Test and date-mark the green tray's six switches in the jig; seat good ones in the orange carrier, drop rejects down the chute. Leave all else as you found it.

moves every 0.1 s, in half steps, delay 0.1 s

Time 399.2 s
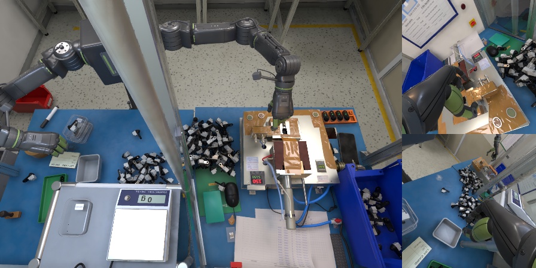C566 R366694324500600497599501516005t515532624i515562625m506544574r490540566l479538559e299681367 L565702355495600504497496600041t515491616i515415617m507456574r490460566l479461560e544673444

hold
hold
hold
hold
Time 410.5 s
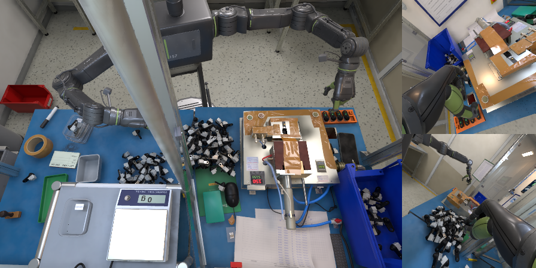C566 R459696352546589503589454507000t515538624i516555626m506545564r490542558l478541552e364689394 L632703376495600504497495600041t515491616i515415617m507456574r490460566l479461560e611673466

B501549500
B501544500
B501536500
B500528500
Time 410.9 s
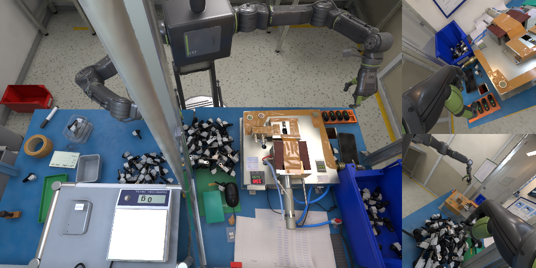C566 R477696355546589503589454507000t515538624i516555626m506545564r490542558l478541552e380689397 L649703380495600504497495600041t515491616i515415617m507456574r490460566l479461560e627673469

B500519500
B500510500
hold
hold
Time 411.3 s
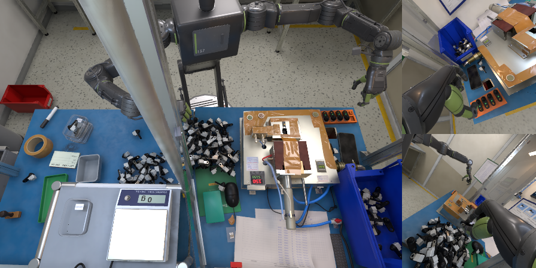C566 R484696357546589503589454507000t515538624i516555626m506545564r490542558l478541552e388689399 L656703381495600504497495600041t515491616i515415617m507456574r490460566l479461560e636673471

hold
hold
hold
hold
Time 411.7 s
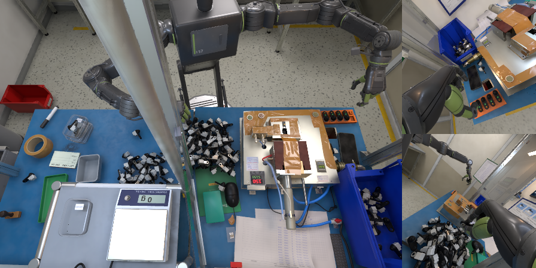C566 R483696357546589503588454507000t515538624i516555626m506545564r490542558l478541552e388689399 L655702381496600504497495600041t515491616i515415617m507456574r490460566l479461560e635673471

hold
hold
hold
R519496507500500496500 L476486499500500504500
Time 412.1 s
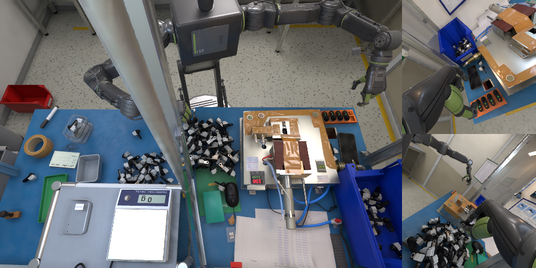C566 R483696357546589503588454507000t515538624i516555626m506545564r490542558l478541552e389689399 L656702381495600504497495600041t515491616i515415617m507456574r490460566l479461560e636673471

R544494515501502494500 L454478498497500510500
R568492520500502491500 L436470495497500514500
R583490522500502487500 L425466495497500516500
R590488526501504485500 L415464492496500518500
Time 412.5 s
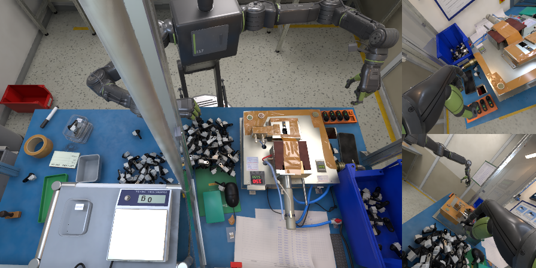C566 R495695359551586502586449506000t515538624i516555626m506545564r490542558l478541552e392691396 L645698380487599503497496600041t515491616i515415617m507456574r490460566l479461560e636673472

R592488527501504485500e542506465 L410464492497500521500
R595488528501504485500e548502461 L406466492496502522500
R596488527501504485500e552506461 L403470493496502522500
R596488527501502485500e557506461 L403472493496500522500
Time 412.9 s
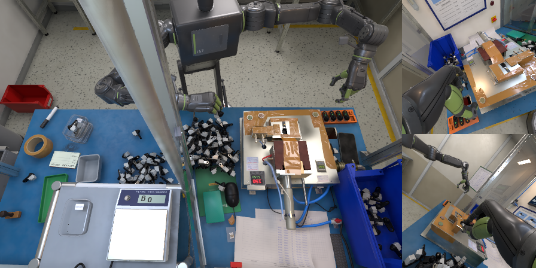C566 R517693365560580502580440503000t515538624i516555626m506545564r490542558l478541552e401693388 L625691378472596501498499600041t515491616i515415617m507456574r490460566l479461560e635673472

R594488526501504485500e560500463 L404472491496500522500
R592490527501504485500e564496464 L404478491496500522500
R592488527499504484500e568494466 L403480493496500522500
R591490524501504485500e570496470 L403484493498502523500
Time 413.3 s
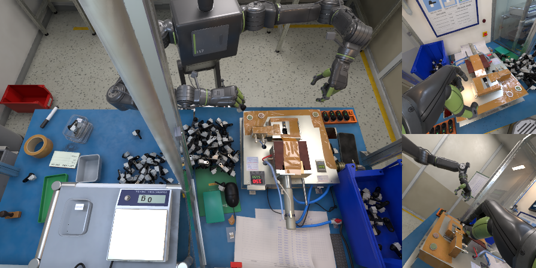C566 R538690370568574501574432502000t515538624i516555626m506545564r490542558l478541552e414693379 L604686376457590498498501600041t515491616i515415617m507456574r490460566l479461560e635672471

R586490524501504485500e575498474 L402486492498502523500
R573490520500504487500 L404490491497500521500
R557492515500502491500 L412494493495500520500
R539492510501502494500 L425494495496500518500
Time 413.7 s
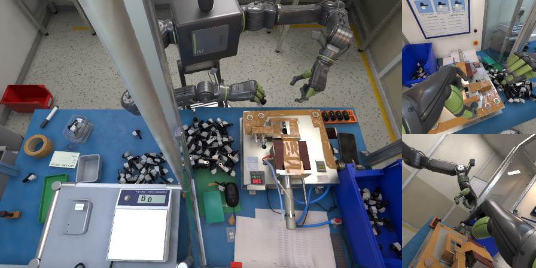C566 R557688374574567499567425500000t515538624i516555626m506545564r490542558l478541552e429693373 L583683374443582497498503600041t515491616i515415617m507456574r490460566l479461560e635672468

R527494509501502494500 L437496496497500514500e498494486
L453498497497500510500
R501498503 L466498497499500506500
L480500499
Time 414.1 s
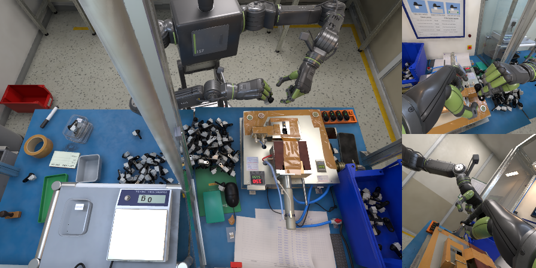C566 R562688375577564499564423499000t515538624i516555626m506545564r490542558l478541552e437697373 L571683373435576495497504600041t515491616i515415617m507456574r490460566l479461560e635671465

L493498501499500502500
hold
hold
hold
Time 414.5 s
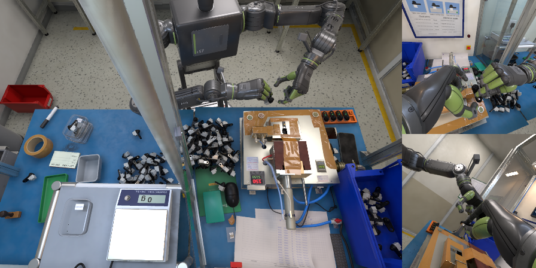C566 R562688375577564499564423499000t515538624i516555626m506545564r490542558l478541552e437697373 L569683373434575495497504600041t515491616i515416617m507456574r490460566l479461560e635671464

hold
hold
hold
R495498502 L495498502
hold
R496498503
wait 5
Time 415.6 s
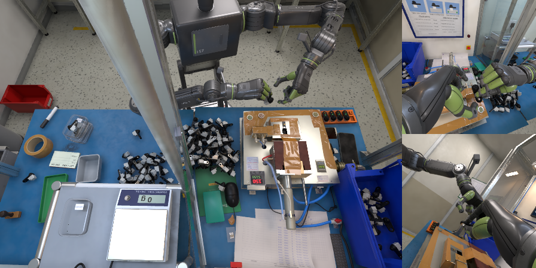C566 R562688375577564499564423499000t515538624i516555626m506545564r490542558l478541552e437697373 L569683373434575495497504600041t515491616i515415617m507456574r490460566l479461560e635671464

Rt500507498i501491497 L486508502496502503500
L475520501496504505500
L470524501496504505500
L473522500
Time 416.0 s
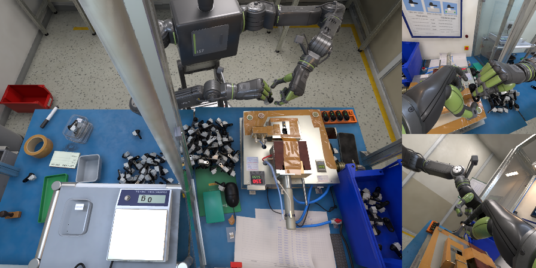C566 R562688375577564499564423499000t515538624i516555626m506545564r490542558l478541552e437697373 L566686373433574495499506600041t515491616i515415617m507456574r490460566l479461560e635672464

L477518502499500502500
L481514502
hold
hold
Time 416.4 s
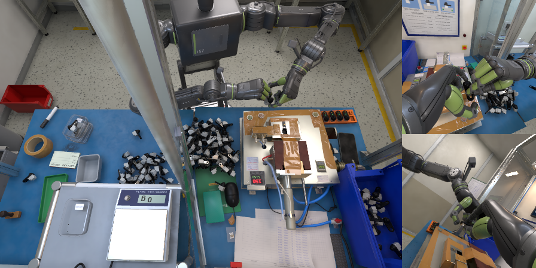C566 R562688375577564499564423499000t515537624i516555626m506545564r490542558l478541552e437697373 L562690373432573494499507600041t515491616i515416617m507456574r490460566l479461560e635673463

hold
Lt500495493i500505493
hold
Lt501495493i501504493
Lt500499500i500500501
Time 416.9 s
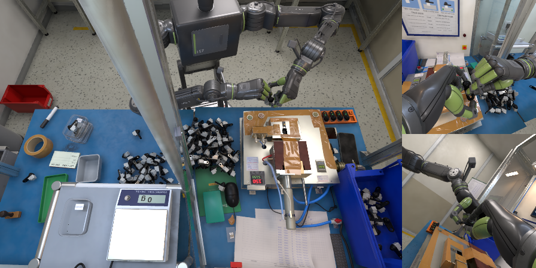C566 R562688375577564499564423499000t514538624i516555626m506545564r490542558l478541552e437697373 L562690373432573494499507600034t515487610i515419611m507456574r490460566l479461560e635673463

Lt499498502i500503501m500500499r500500499l500500499
Lt499497502i500505501m500500497r500500497l501500497
Lt500496500i501505499
Lm500500497r500500497
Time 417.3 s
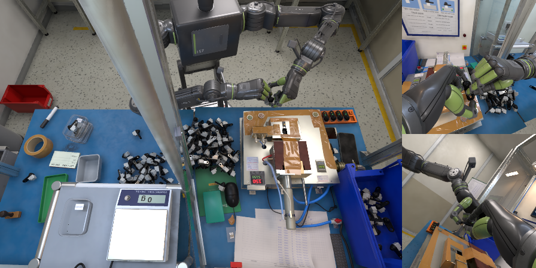C566 R562688375577564499564423499000t514538624i516555626m506545564r490542558l478541552e437697373 L562690373432573494499507600034t515487612i515420612m507456572r490460564l479461558e635673463

Lt501496499m500500497r500500497l500500497
Rt502508498 Lm500500497
Lm500500497r500500497
Rt501504499i501496499 Lm500500497r500499497l500499498
Rt499500500i500499500
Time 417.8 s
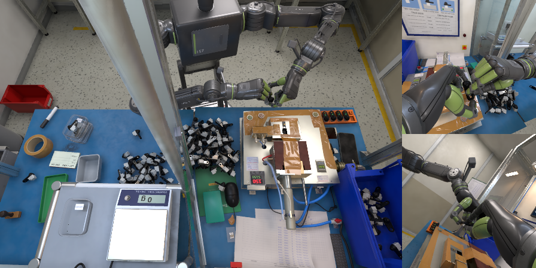C566 R562688375577564499564423499000t515538625i516555626m506545564r490542558l478541552e437697373 L562690373432573494499507600033t515487611i516420612m507456567r491460560l479461555e635673463

Rt500498500i500502500 Lm500499498
Rt500495500i500504500 Lm500499498r499499499l500499499
Rt500493500i499508499m500500502r500500502l500500502
Rt500495500i499507499m500499505r500499504
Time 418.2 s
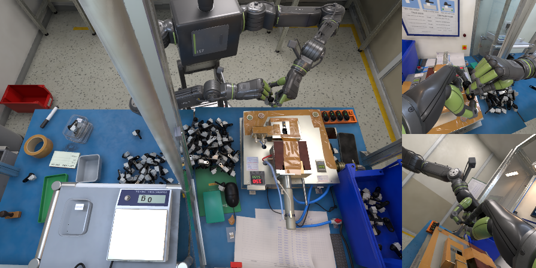C566 R562688375577564499564423499001t514535625i516558626m506545565r490542558l478541552e437697373 L562690373432573494499507600034t515487611i516420612m507455565r490459558l479460553e635673463

Rt500498500i499504499m500500504l501498505
Rt501501500i500501500m500499506r500500504
Ri500499500m500499505r500501503l500500503
Rr500500502l500500502
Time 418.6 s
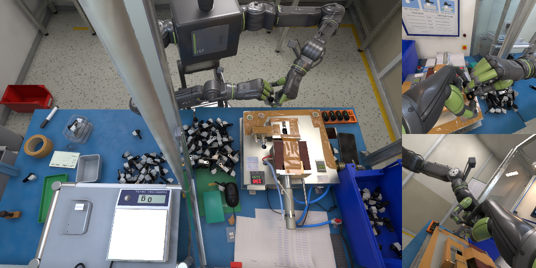C566 R562688375577564499564423499007t515531625i515563625m507544571r490541562l479539557e437697373 L562690373432573494499507600034t515487611i516420612m507455564r490458558l478459553e635673463

R490492502r500500502l500500502
R476480504m500501501
R461470503
R450464502504502502500r500499501l501500501
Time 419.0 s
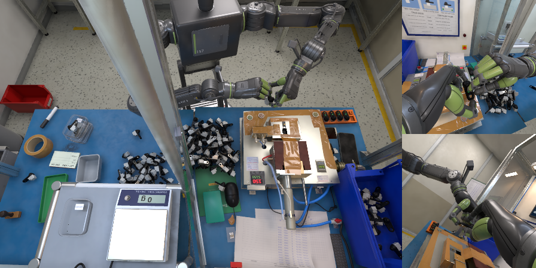C566 R559685375577564499564423499005t515532625i515562625m507543574r490541565l478539559e435696373 L562690373432573494499507600034t515487611i516420612m507455564r490458558l478459553e635673463

R454474502512508503500 L501502498500500496500
R471498504522512506500 L508506493501500489500
R488518503528516507500 L518514486502500481500
R496526503530518506500 L527520482504500473500
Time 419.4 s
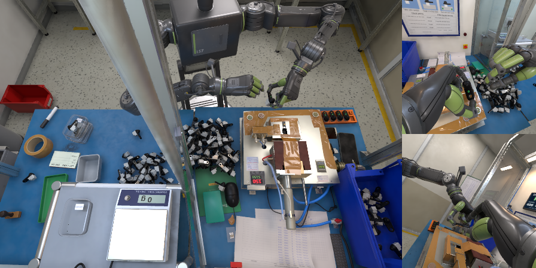C566 R551683376574567502566427482006t515532625i515562625m507544574r490540566l479539560e428697374 L564692371438578495500506600034t515487611i516420612m507455564r490458558l478459553e635673461

R499528502530518506500 L531522477506500470500
R496528503530518508500 L529522476505500467500
R496528503530518508500 L529524476506498465500e493482470
R496528503530518506500 L532526475504498464500e491482469
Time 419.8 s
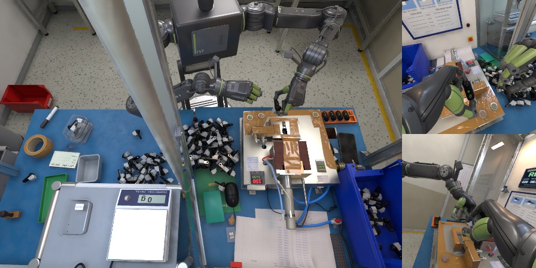C566 R551689376571570507566436460006t515532625i515562625m507544574r490540566l479539560e431703376 L571698366455589498501503600034t515487611i516420612m507455564r490458558l478459553e633671457

R496528503528518507500 L532524475503500466500e488484465
R496528503530518508500 L529526476505500467500
R496528503530518508500 L529528476505500467500
R496528503530516508500 L529532476505500467500
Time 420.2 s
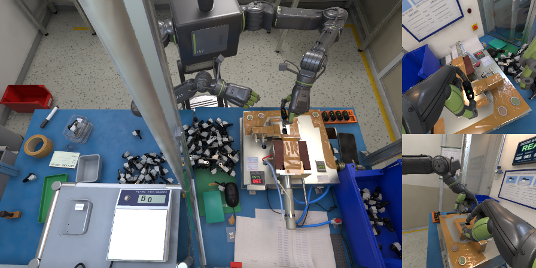C566 R551696377569571514562451438006t515532625i515562625m507544574r490540566l479539560e434710377 L580704361479598501501499600034t515487611i516420612m507455564r490458558l478459553e631668450

R496530503530516508500 L525536481505500471500
R496530503529518505500e511514505 L518542486502498479500
R496528503529518505500 L511540492501498485500
R496528503530518508500 L504530497
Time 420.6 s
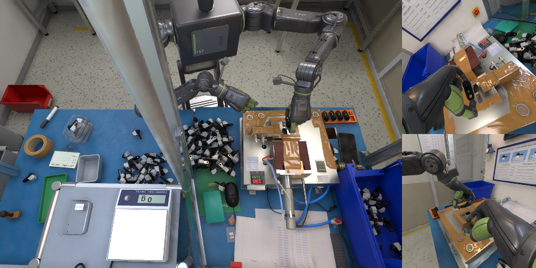C566 R550703377568570521554470422006t515532625i515562625m507544574r490540566l479539560e436714379 L586713357498600504500496600034t515487611i516420612m507455564r490458558l478459553e629668444

R497528501530518508500 L500516500
R496528503530516508500 L496506503
R496530503530516508500 L496500503
R496528503528516507500
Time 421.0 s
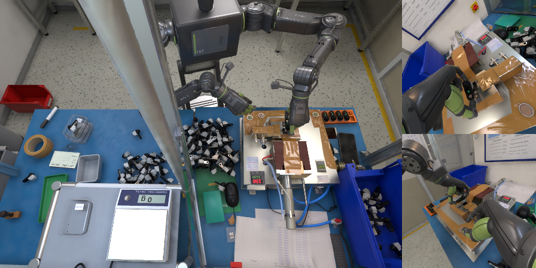C566 R550710378567568528544492411006t515532625i515562625m507544574r490540566l479539560e439717380 L586717356500600504500496600034t515487611i516420612m507455564r490458558l478459553e629669443

R496524503524514505500
R496520503520512505500
R497514501515510505500
R497510501512508503500
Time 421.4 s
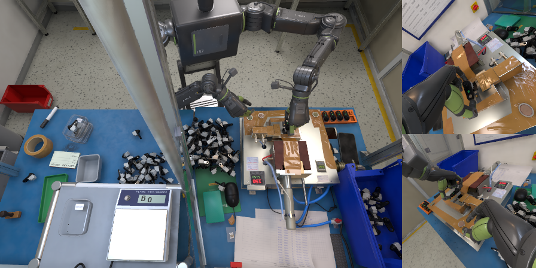C566 R550715378568566532535510407006t515532625i515562625m507544574r490540566l479539560e442720382 L586717356500600504500496600034t515487611i516420612m507455564r490458558l478459553e629669443

R497506501506504501500
hold
R496498503500500500500
hold
hold
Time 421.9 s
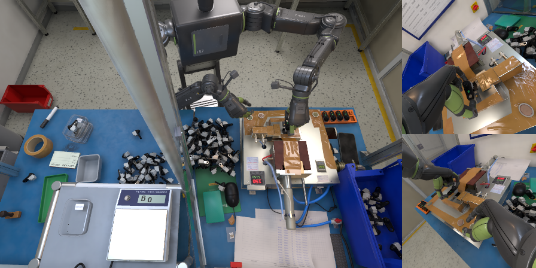C566 R550716378568565533532515406006t515532625i515562625m507544574r490540566l479539560e442721382 L586717356500600504500496600034t515487611i516420612m507455564r490458558l478459553e629669443

hold
Lt502496500i500504499r500499499
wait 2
L495504502499502497500
L493508501
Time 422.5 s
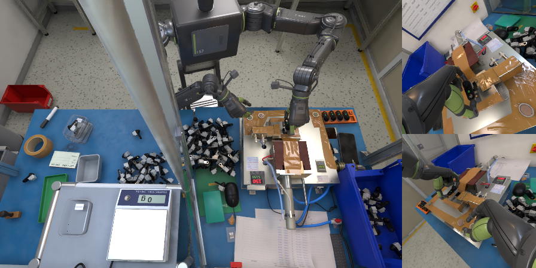C566 R550716378568565533532514406006t515532625i515562625m507544574r490540566l479539560e442721382 L586717356500600504500496600034t517487611i515420612m507455564r490458557l478459552e629669443

L493508501498502499500
L495506502t499496499
L497506501
L497508501
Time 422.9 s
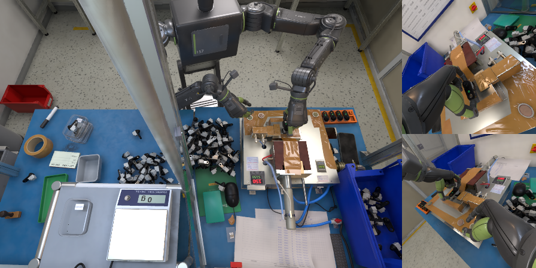C566 R550716378568565533532514406006t515532625i515562625m507544574r490540566l479539560e442721382 L586719356501600503501497600034t517487611i515420612m507455564r490458557l478459552e629670443

L498508499
L497506496
L496506498
L497508501
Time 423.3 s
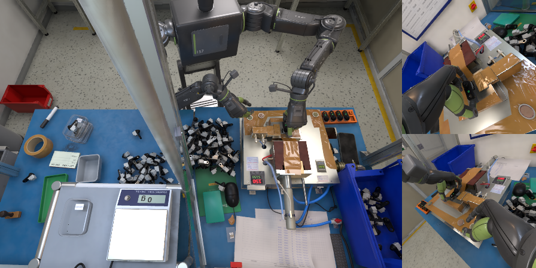C566 R550716378568565533532514406006t515532625i515562625m507544574r490540566l479539560e442721382 L586721355501600503501497600034t516487611i515420611m507455564r490458557l478459552e629671442

L496508503
L498506504
hold
L497500501
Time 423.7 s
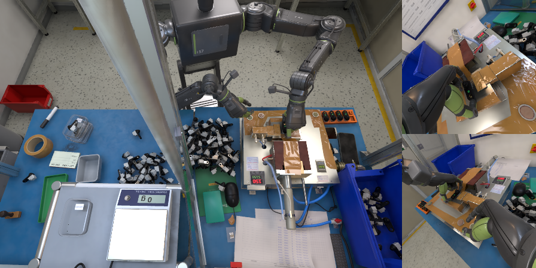C566 R550716378568565533532514406006t515532625i515562625m507544574r490540566l479539560e442721382 L585723355501600503501497600034t516487611i515420611m507455564r490458557l478459552e629672442

L497500501
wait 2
Lt500498500i500502500
Lt500499500i500500501
Lt500502503i500498504
Lt500503505i500496506
hold
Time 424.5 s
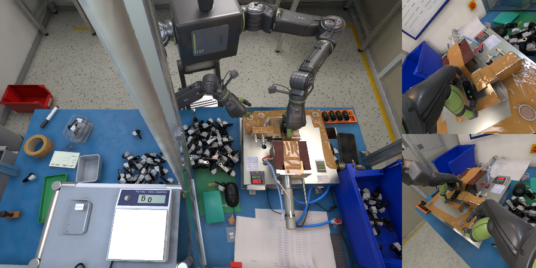C566 R550716378568565533532514406006t515532625i515562625m507544574r490540566l479539560e442721382 L586723355501600503501497600035t516488611i515421612m507455564r490458557l478459552e629672442

Lt499501503
Li500495503
Lt499501502
L499508502t500502502i499494502
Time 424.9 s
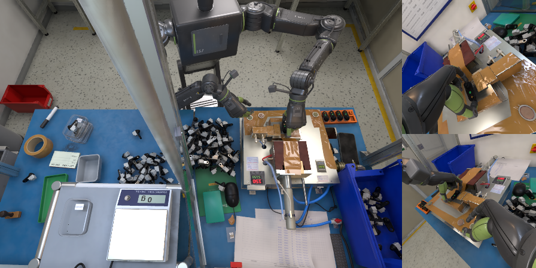C566 R550716378568565533532514406006t515532625i515562625m507544574r490540566l479539560e442721382 L585722355500600502501498600037t515490616i515420616m507455564r490458557l478459552e629671442

L499506502
L499502502t500502501i500493501
L499498502i500494501
L501488503
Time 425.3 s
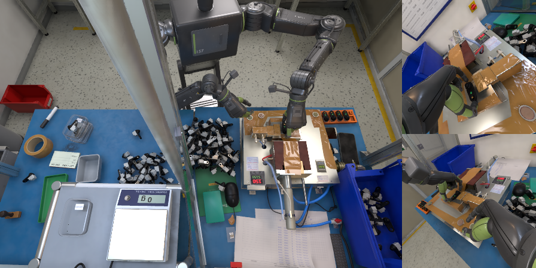C566 R550716378568565533532514406006t515532625i515562625m507544574r490540566l479539560e442721382 L585722355501600503501497600039t515490617i515417617m507455564r490458557l478459552e629671442

L504472506t500500499e500484504
R499500502500500504500 L519472520496500498500i499500500m500500502r500501501l500500501
R499506502499498511500 L542492541492500498500i500502499m500501505r500500502l500501504
R501512503496496518500 L564510556488500501500m500500506r500502506l500501503
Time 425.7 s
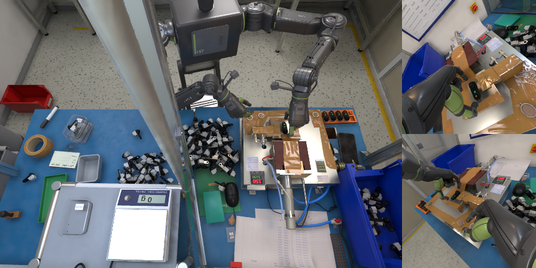C566 R550717378567566533532515406006t515532625i515562625m507544574r490540566l479539560e443721382 L588718357501600502501498600042t515491617i515413618m507455564r490458557l478459552e630669445

R502518501494496526500 L575518561487500500500m500500506l500500503
R502520501496496527500 L577522562487500500500m500500505r500500504l500500503
R500518500497496525500 L576522564488500501500r500500502l500500502
R500512500498496519500 L572520562488500501500m500501502r500500502
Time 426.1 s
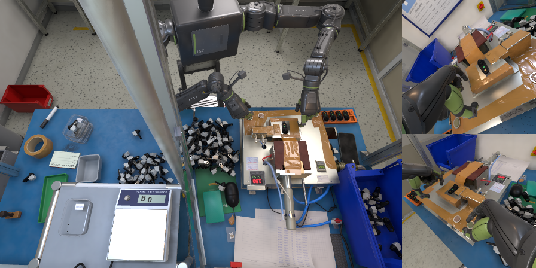C566 R550721378554577533532518407006t515532625i515562625m507544574r490540566l479539560e448716379 L604722369501600492501508600041t515491617i515415617m507456572r490460563l478460557e635675466

R498510499497498514500 L571518559489500499500r500500502l501500501
L563516553489500499500r500500502
R497500501499500502500 L553514546491500500500
L541510535494500499500l500501501
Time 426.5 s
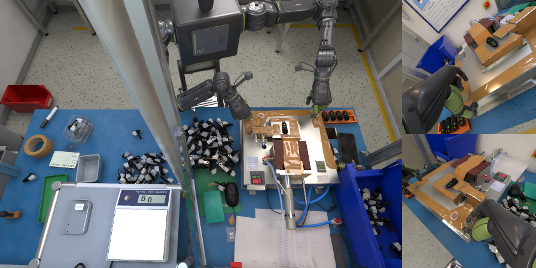C566 R550724378544583533531520407006t515532625i515562625m507544574r490540566l479539560e451713377 L621727382500599483501517599040t515491617i515415617m507457574r490459566l479460558e634679490

L528508525496500500500
L515504514
hold
hold
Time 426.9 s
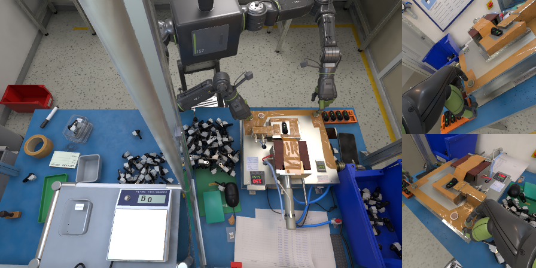C566 R550724377544583533531520407006t515532625i515562625m507544574r490540566l479539560e451713377 L627729386500598480501520598040t515491617i515415617m507457574r490460566l478461559e633679495

L496496503
hold
hold
hold
R499512502 L497512501
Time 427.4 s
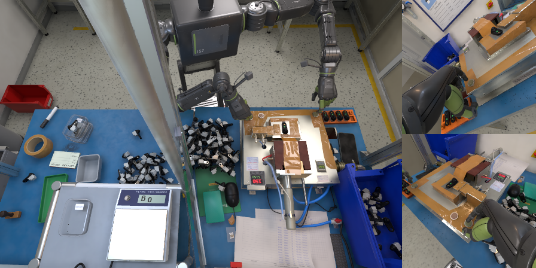C566 R550724377544583533531520407006t515532625i515562625m507544574r490540566l479539560e451713377 L627729386500598480501520598040t515491617i515415617m507457574r490460566l478461559e633679495

R499526502 L498526499
R497528501 L497526501
R497518501 L497518501
R497510501 L496510503
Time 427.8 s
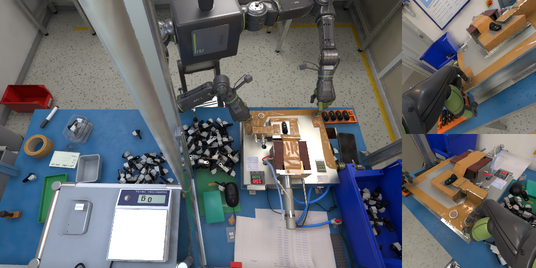C566 R550729377545583533531520407005t515532625i516561625m507544574r490540566l479539560e450716379 L627733386500598479501521598040t515491617i515415617m507457574r490460566l478461559e633679494

L496508503i500500501
hold
hold
Ri499502501 Li501501502
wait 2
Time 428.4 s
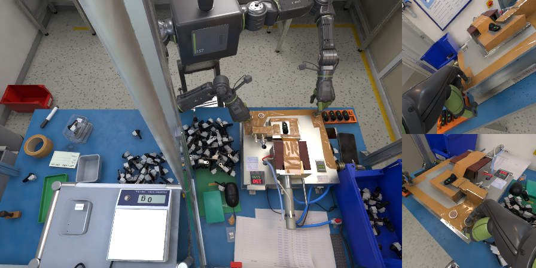C566 R550729377545583532531519407005t515532625i516560625m507544574r490540566l479539560e450716379 L627733386500598479501521598040t515491617i515415617m507457574r490460566l478461559e633679494

R496506503501498503500i499503501
hold
hold
Ri498503501
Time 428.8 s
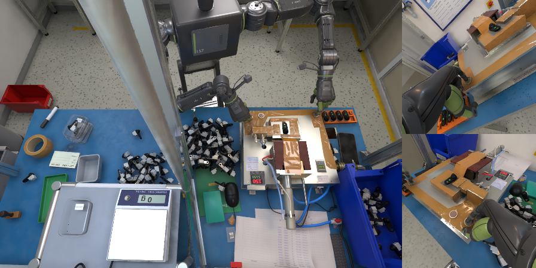C566 R550729377544583532532519407005t515532625i516560626m507544574r490540566l479539560e450716379 L627733386500598478501522598040t515491617i515415617m507457574r490460566l478461559e633679494

hold
Ri498504501
Ri499504500
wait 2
Ri498504501
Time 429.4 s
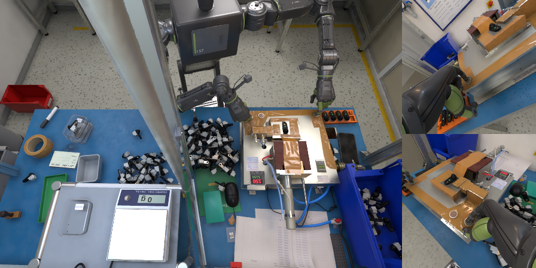C566 R550729377544583532532519407005t515532625i516561625m507544574r490540566l479539560e450716379 L627733386500598478501522598040t515491617i515415618m507457574r490460566l478461559e633679494

Ri498504501
hold
hold
hold
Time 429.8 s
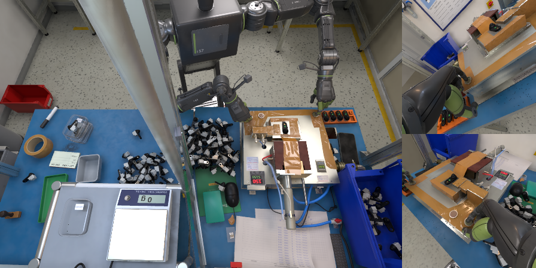C566 R550729377544583532532519407005t515532625i515561625m507544574r490540566l479539560e450716379 L627733386500598478501522598040t515491617i515415618m507457574r490460566l478461559e633679494

Ri498505501
R497498501 L490498497
R497480501e507480490 L479480488507500499500
R496460500 L466454474509500500500
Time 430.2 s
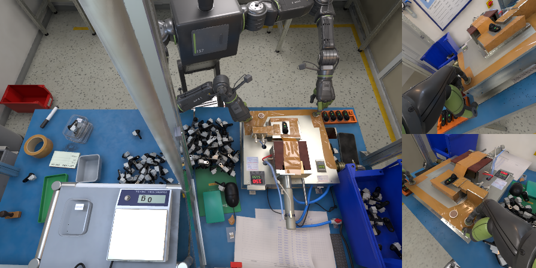C566 R550727378544584533532520407007t515532625i515564626m507544574r490540566l479539560e450714378 L625732385500598480501520598040t515491617i515415618m507457574r490460566l478461559e633679493

R491442496i499501500 L454430467509500500500
R488438497i500497499 L442426459509502500500i500500499
R489442499 L429440450512502499500
R492454498 L420460441512500499500e504474400
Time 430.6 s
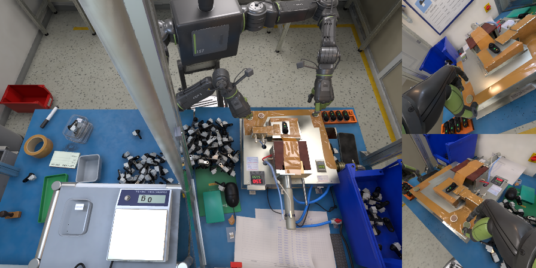C566 R549717376544584533532520407006t515532625i515564626m507544574r490540566l479539560e451709375 L616719378500599487501513599040t515491617i516416618m507457574r490460566l478461559e635678484

R493468497i500499500 L416476435512498499500e498468390
R494480499i500499500 L416484435513500500500i499499500e488466387
L419490438513500500500e480476390
R496496503 L427492444512500499500e475480401
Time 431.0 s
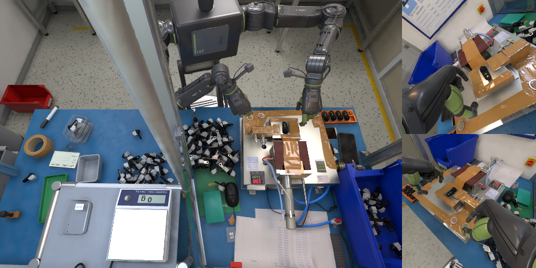C566 R548711376544584533532520407006t515532625i515562626m507544574r490540566l479539560e452705374 L598715364500600497501503600040t515491617i515415618m507457574r490460566l478461559e634672461

L436500453509500500500e473482418
L457510470506500501500
L477518487
L490518497
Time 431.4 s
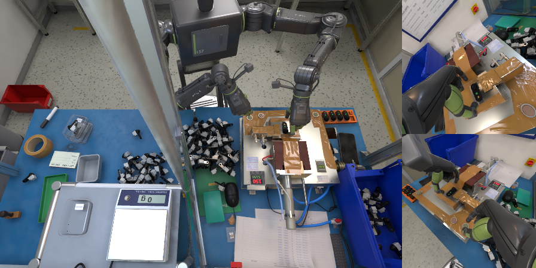C566 R548711376544584533532520407006t515532625i515562626m507544574r490540566l479539560e453705374 L586717355500600504501496600040t515491617i515415618m507457574r490460566l478461559e629669442

hold
hold
hold
hold
hold
